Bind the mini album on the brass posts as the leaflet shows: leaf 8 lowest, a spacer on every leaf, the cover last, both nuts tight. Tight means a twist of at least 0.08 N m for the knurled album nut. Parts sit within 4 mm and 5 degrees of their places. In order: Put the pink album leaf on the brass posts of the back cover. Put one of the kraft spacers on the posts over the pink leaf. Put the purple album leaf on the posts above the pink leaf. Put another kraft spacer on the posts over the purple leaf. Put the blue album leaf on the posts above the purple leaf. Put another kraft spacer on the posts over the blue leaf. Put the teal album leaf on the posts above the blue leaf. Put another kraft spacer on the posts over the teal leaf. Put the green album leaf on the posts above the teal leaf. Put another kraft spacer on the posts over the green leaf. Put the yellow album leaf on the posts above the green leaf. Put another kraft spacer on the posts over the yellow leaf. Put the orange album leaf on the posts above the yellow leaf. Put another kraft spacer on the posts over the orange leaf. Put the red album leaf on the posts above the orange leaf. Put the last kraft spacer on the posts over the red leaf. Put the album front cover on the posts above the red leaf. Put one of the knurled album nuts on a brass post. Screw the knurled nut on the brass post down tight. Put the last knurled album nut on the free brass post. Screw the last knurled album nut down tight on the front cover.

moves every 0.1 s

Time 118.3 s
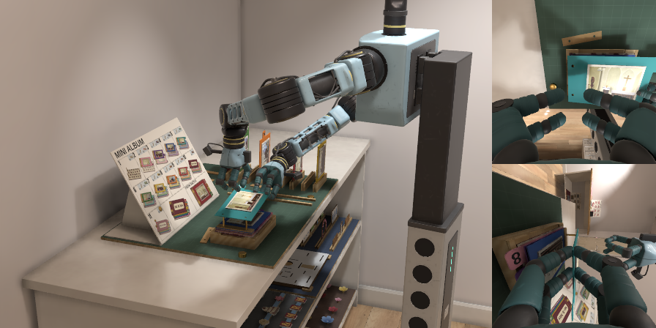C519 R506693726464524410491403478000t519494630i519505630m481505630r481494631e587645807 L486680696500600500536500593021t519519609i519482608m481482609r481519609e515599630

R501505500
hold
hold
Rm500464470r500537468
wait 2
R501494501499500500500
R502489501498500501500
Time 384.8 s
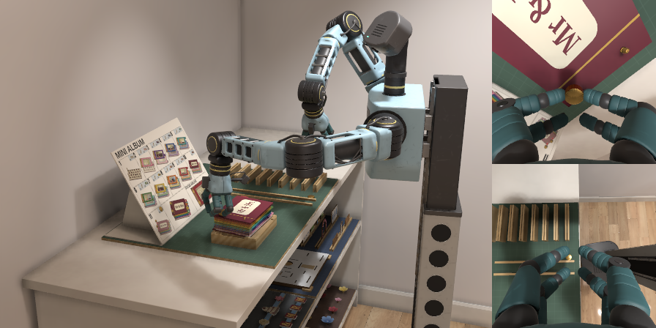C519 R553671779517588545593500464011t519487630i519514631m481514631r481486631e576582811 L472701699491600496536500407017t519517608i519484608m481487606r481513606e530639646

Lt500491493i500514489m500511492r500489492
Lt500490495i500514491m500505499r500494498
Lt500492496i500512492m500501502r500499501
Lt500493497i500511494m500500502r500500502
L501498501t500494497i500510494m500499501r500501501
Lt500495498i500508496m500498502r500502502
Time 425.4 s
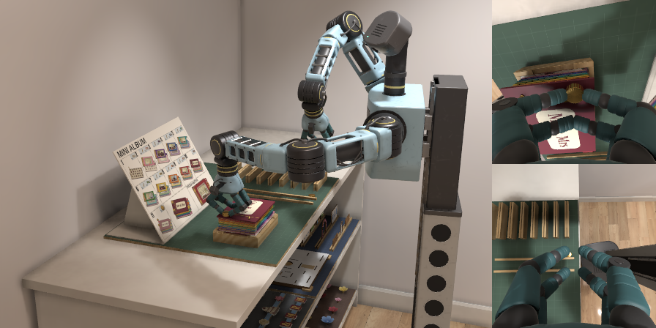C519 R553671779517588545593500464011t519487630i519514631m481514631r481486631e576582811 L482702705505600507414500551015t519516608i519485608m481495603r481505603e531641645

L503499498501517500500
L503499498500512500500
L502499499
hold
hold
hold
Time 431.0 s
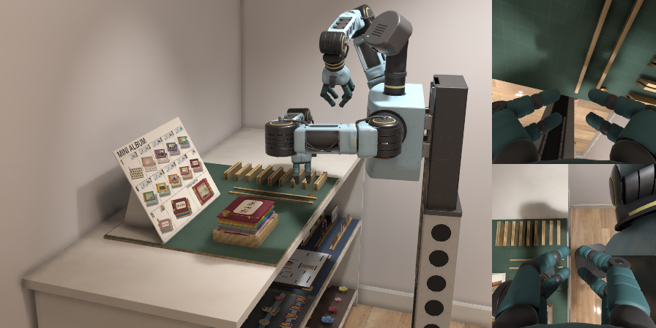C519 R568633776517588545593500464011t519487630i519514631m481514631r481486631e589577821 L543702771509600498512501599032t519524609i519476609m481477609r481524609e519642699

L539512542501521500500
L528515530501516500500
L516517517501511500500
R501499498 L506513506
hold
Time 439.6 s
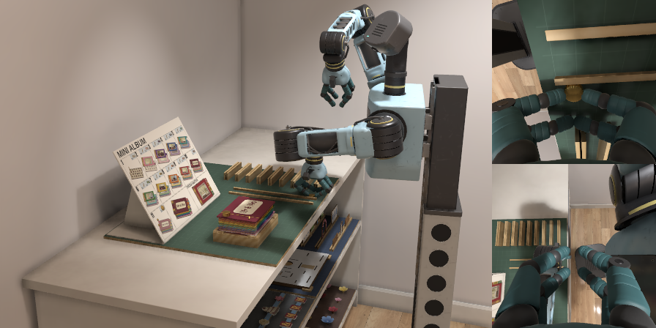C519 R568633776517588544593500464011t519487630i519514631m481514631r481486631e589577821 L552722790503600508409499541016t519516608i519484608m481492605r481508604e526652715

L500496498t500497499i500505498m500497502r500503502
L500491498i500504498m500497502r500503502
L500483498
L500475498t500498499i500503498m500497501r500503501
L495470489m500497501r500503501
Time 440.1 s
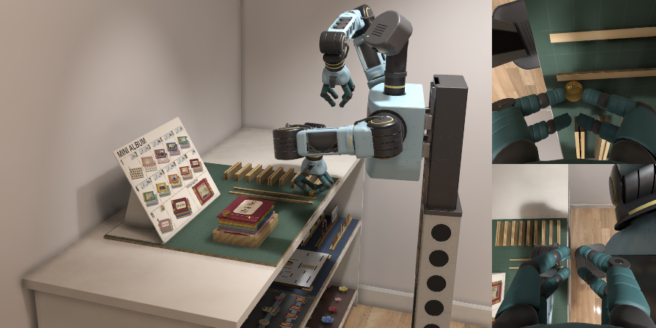C519 R568633776517588544593500464011t519487630i519514631m481514631r481486631e589577821 L552717790503600509409499541017t519516609i519483609m481489607r481511607e525650714

L487469476i500503499
L478472461i500503498m500499500
L472475451t500497498i500505497m500501499r500499499
L470478446i500507496m500503498r500497498
L469479444t500496498m500504498r500496498
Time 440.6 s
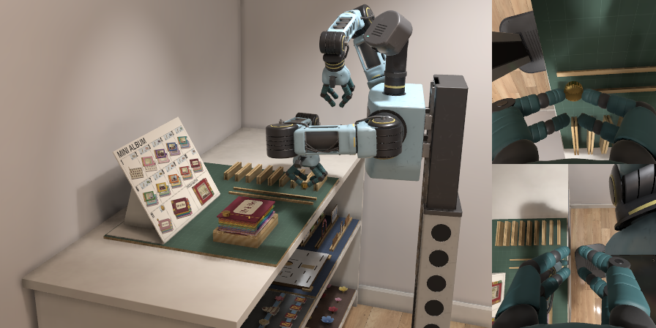C519 R568633776517588544593500464011t519487630i519514631m481514631r481486631e589577821 L543706775503600509409499541016t519516609i519483609m481488607r481512607e519644697

L469481444t500495497i500508495m500504498r500496498
L469482444
L468484443t500496498i500507496m500501500r500499500
L468485443i500506497m500499501r500501501
L468487443t500497498i500505497m500498501r500502501
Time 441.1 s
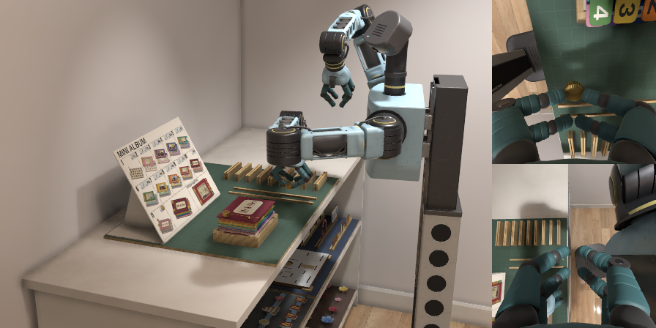C519 R568633776517588544593500464011t519487630i519514631m481514631r481486631e589577821 L529698751503599510409499541016t519515609i519484608m481491605r481509605e520640670

L468488443t500498499i500504498m500497502r500503502
L468490442
L467491442
L467492442
L467493442t500497498i500505497m500501499r500499499
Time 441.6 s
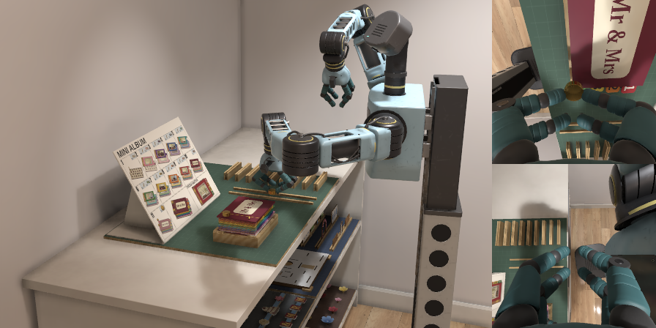C519 R568633776517588544593500464011t519487630i519514631m481514631r481486631e589577821 L514694727503599510409499541016t519516609i519483609m481488607r481512607e529639648

L468495442
L468496442
L470499447
L474502453
L482506467
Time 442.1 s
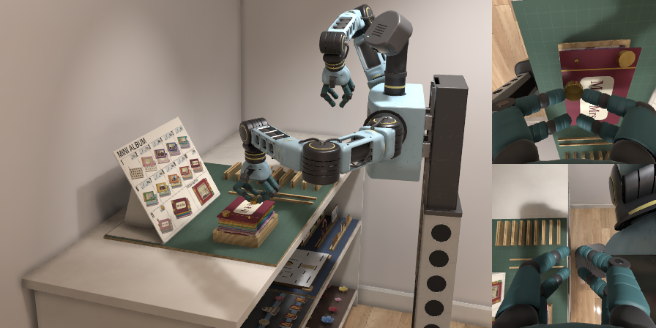C519 R568633776517588545593500464011t519487630i519514631m481514631r481486631e589577821 L501693704504599509409499541016t519516609i519483609m481489606r481511606e540639635

L490509482
L497509493
L500506499t500498499i500504498m500498501r500501501
Lt500499500i500502499m500497502r500503502
hold
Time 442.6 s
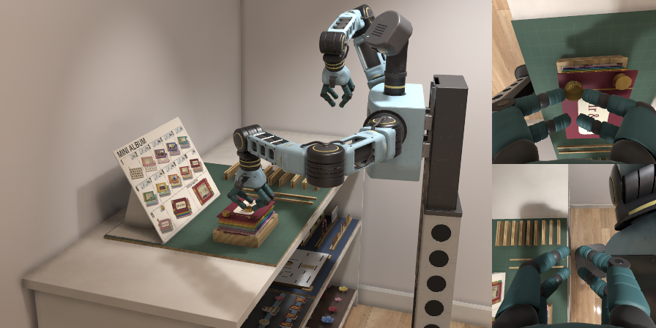C519 R568633776517588545593500464011t519487630i519514631m481514631r481486631e589577821 L498696699503600509409500541017t519516609i519483609m481488607r481512607e542640633

Li500503498
Lt500498499
hold
Lm500501499r500499499
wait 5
L502499502
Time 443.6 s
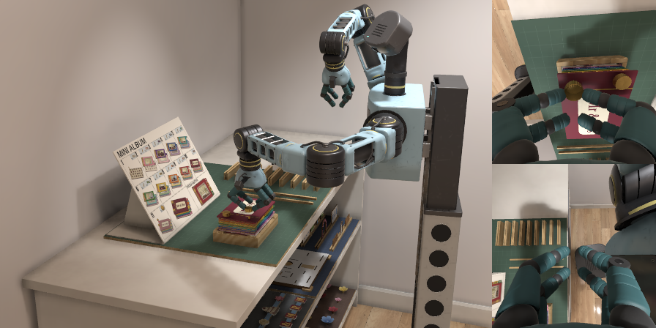C519 R568633776517588545593500464011t519487630i519514631m481514631r481486631e589577821 L498696699503600509409499541017t519516609i519483609m481487607r481513607e542640633

Le498497501
hold
hold
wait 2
L501500501
L501502501
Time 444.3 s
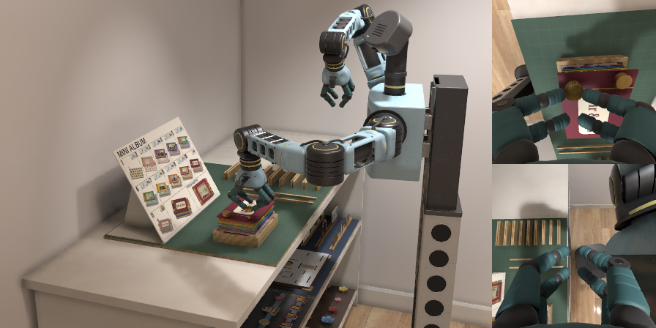C519 R568633776517588545593500464011t519487630i519514631m481514631r481486631e589577821 L498696700503600509409500541017t519516609i519483609m481487607r481513607e542639633

L501505501
L501506501
L501506501
L501506501
L502505501
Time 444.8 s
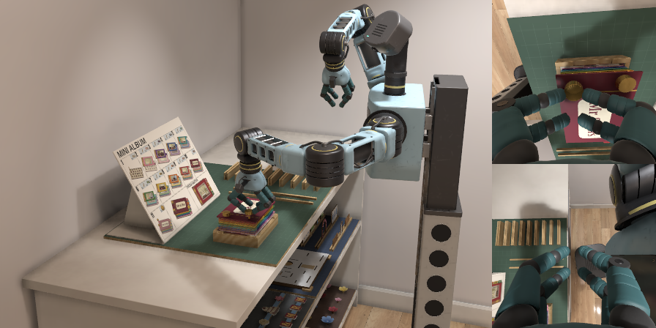C519 R568633776517588545593500464011t519487630i519514631m481514631r481486631e589577821 L498698700503600509409499541017t519516609i519483609m481487607r481513607e542640634

L502504501
L502503501
L501503501
L501503501
L501503501
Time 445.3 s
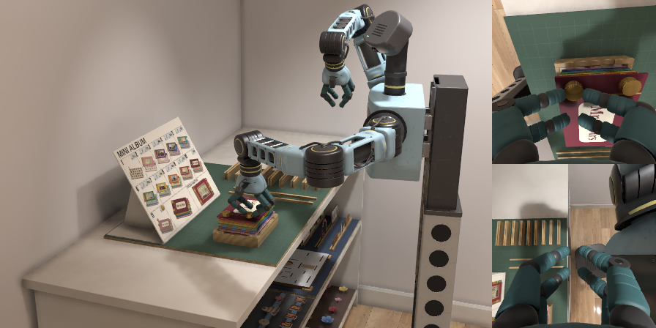C519 R568633776517588545593500464011t519487630i519514631m481514631r481486631e589577821 L498700700503600509409500541017t519516609i519483609m481487607r481513607e542640634

L501502501
hold
hold
hold
L502500500500504500500
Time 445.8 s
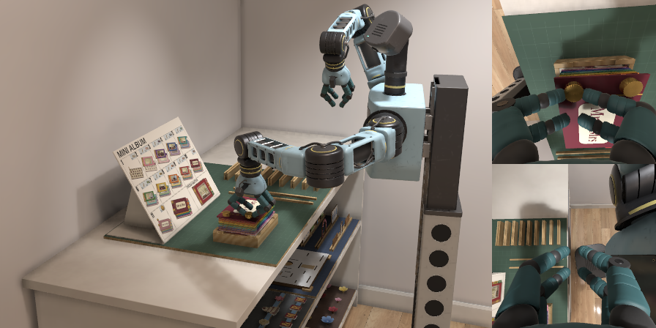C519 R568633776517588545593500464011t519487630i519514631m481514631r481486631e589577821 L498701700503600509409499541016t519516609i519484608m481487607r481513607e542641634

L503500500500512500500
L505500499500521500500
L506500498500529500500
L507500497500533500500t500497498i500503499m500501500r500499500
L507500496500535500500i500504498m500502499r500498499
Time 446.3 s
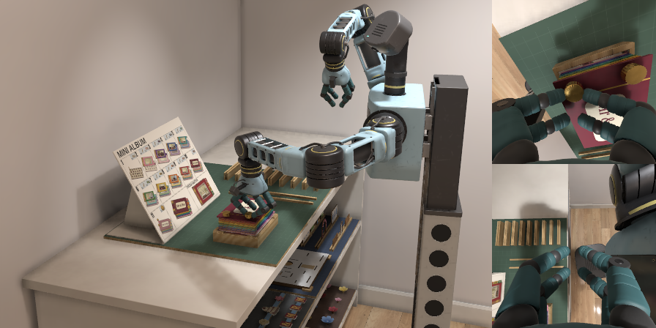C519 R568633776517588545593500464011t519487630i519514631m481514631r481486631e589577821 L500701699506600507426499567016t519516609i519484608m481487607r481513607e542641634

L506500496500535500500t500496498i500505498
L505499495500535500500t500496498m500502499r500498499
L504499495500535500500i500506497m500502499r500498499e499496500
L504499494500534500500t500496498i500507497m500502499r500498499
L503500495500532500500i500506497
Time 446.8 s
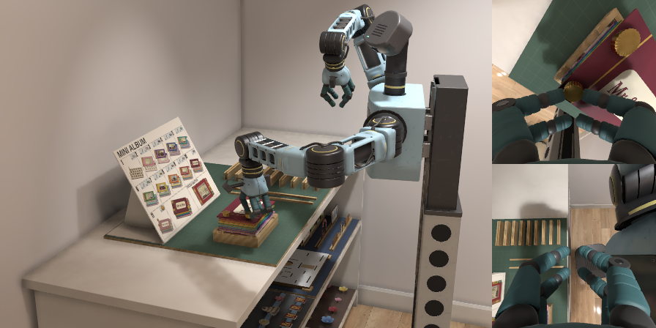C519 R568633776517588545593500464011t519487630i519514631m481514631r481486631e589577821 L502701697509600504469499595015t519515608i519484608m481490606r481510606e542640633

L502500495499529500500t500497499i500505498m500500501r500500501
L501500497499520500500m500499501r500501501
Lt500498499i500504498m500498501r500502501
Lt500498500i500503499m500497502r500503502
hold
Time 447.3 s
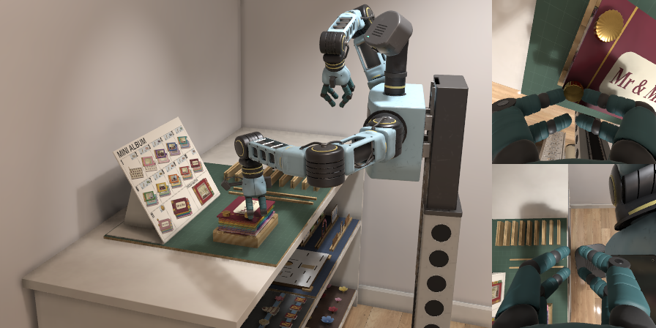C519 R568633776517588545593500464011t519487630i519514631m481514631r481486631e589577821 L502701695509600500496500600015t519515609i519484609m481489607r481511607e542640633

hold
Lt500498499i500503499m500499500r500501500
Lt500499500i500501500
Lt500501500i500499500
Lt500503500i500497500m500498500r500502500
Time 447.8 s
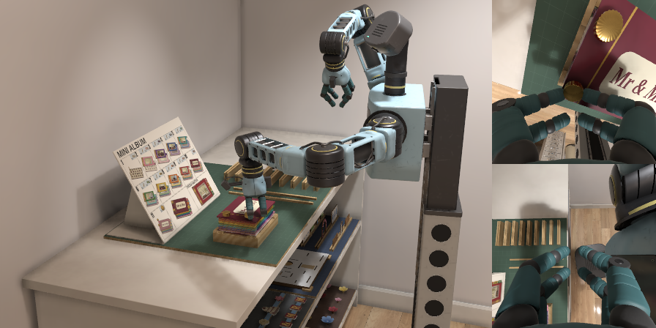C519 R568633776517588545593500464011t519487630i519514631m481514631r481486631e589577821 L502701695509600500496500600017t519515609i519483610m481487608r481513608e542640633

Lt500505500i500496500m500496500r500504500
L501499500t500506500i500494500m500492501r500508501
Lt500504500i500497500
Lm500495501r500505501
hold
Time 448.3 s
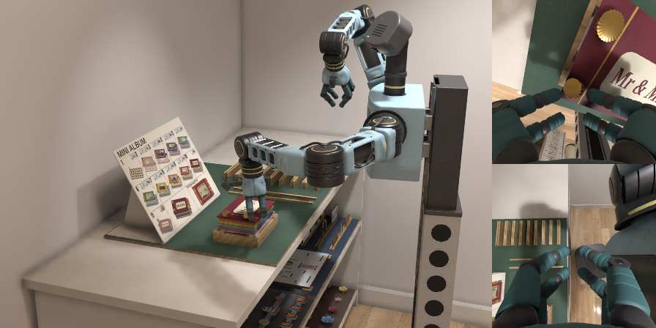C519 R568633776517588545593500464011t519487630i519514631m481514631r481486631e589577821 L502701695509600500495500600028t519522609i519478610m481480609r481520609e542640633

L500499503500490500500
L499499505500477500500m500499500r500501500
L497499508500460500500
L496499510500446500500
L494499510500437501500
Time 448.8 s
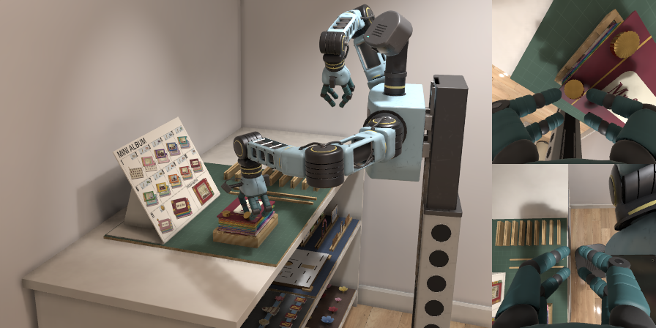C519 R568633776517588545593500464011t519487630i519514631m481514631r481486631e589577821 L501701697509600504457500591028t519522609i519478610m481479609r481521609e541641634

L492500509500433501500
L491500507500431500500e500498499
L490500505500431500500
L490499503500431500500
L490499500500431500500
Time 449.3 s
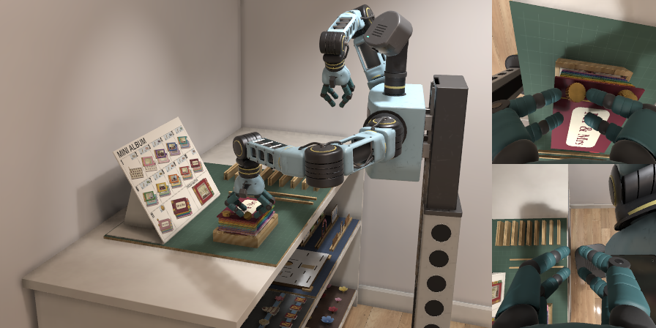C519 R568633776517588545593500464011t519487630i519514631m481514631r481486631e589578821 L496701700501600509401500512028t519522609i519478610m481478609r481522609e541640634

L490499498500431500500
L491499496500431500500
L492499495500432501500e499499501
L493500493500432501500e499498501
L495499492500432500500e499496500
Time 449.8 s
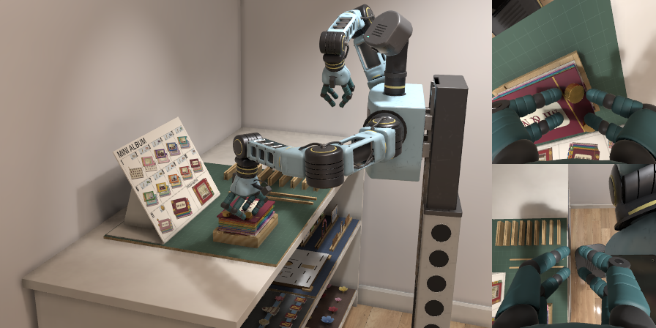C519 R568633776517588545593500464011t519487630i519514631m481514631r481486631e589577821 L492701698493600506437500422028t519522609i519478610m481478609r481522609e541640634

L497499490500431500500t500498500i500503499m500502500r500498500
L499499491500437500500t500495500i500506499m500505500r500495500
L500499492500447500500t500495500
L501500495500464500500t500495500i500505500m500505500r500495500
L502500498500481500500t500498499i500502499m500502499r500498499
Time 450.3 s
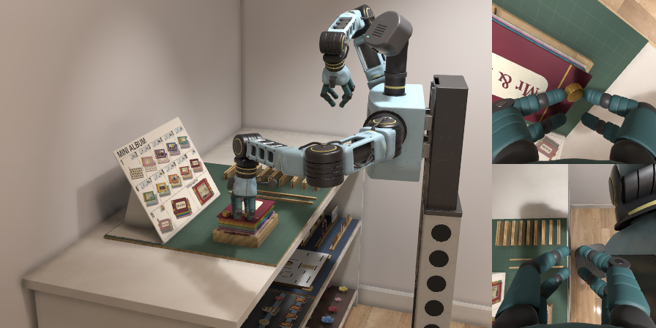C519 R568633776517588545593500464011t519487630i519514631m481514631r481486631e589578821 L491701694491600499518500402019t519518610i519483609m481483609r481517609e541640634

Lt500494495i500509494m500509494r500491494
L501500501t500490492i500515488m500514489r500486489
Lt500491493i500513490m500511491r500489491
Lt500492496i500510494m500506497r500494497
Li500508498m500501502r500499502
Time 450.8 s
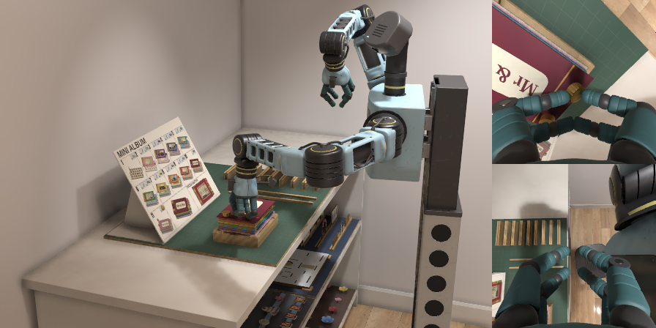C519 R568633776517588545593500464011t519487630i519514631m481514631r481486631e589578821 L491701693491600498524500403011t519516607i519488604m481494601r481506601e541640634

Lt500493497i500505500m500500503r500500503
L501500501500503500500t500495497i500503501m500498503r500502503
L501500503500511500500t500496498i500502501m500497502r500503502
L501501504499522500500t500497498i500500501m500495502r500505502
L501501506499531500500t500498499i500500501m500495502r500505502
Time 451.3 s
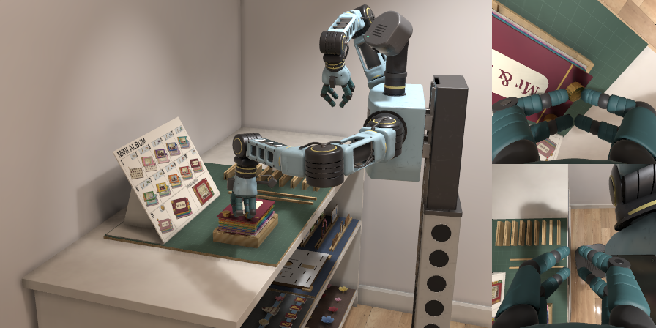C519 R568633776517588545593500464011t519487630i519514631m481514631r481486631e589578821 L491701694491600499513500401013t519515608i519486608m481491605r481509605e541640634

L501501507500537501500i500500501m500496503r500504503
L502501508500539501500i500501500m500498501r500502501
L503501507500540501500t500497499i500503499m500501500r500499500
L504501507500540500500m500502499r500498499
L504501507500540500500i500504499
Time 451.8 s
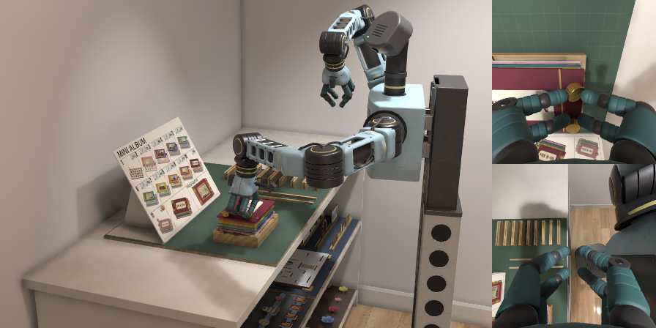C519 R568633776517588545593500464011t519487630i519514631m481514631r481486631e589578821 L491701697492600503459500409013t519515608i519486608m481488607r481512607e541641634

L505501506500540500500i500503499e500497499
L506501506500540500500
L507501505500540500500t500498499m500499500r500501500
L508501504501540500500i500502500
L508501503501540500500i500501500
